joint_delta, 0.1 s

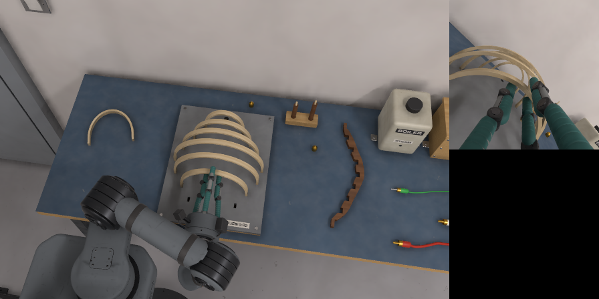R joints -4 116 85 121 40 98 -143, 430 -192 140, 100 0 1, -1 0 100, 28. Torso joints 851. Base. Camera -140 -319 1400, 46 7 -88, 15 -99 0

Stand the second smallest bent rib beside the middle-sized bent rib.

R500500500500500500500502
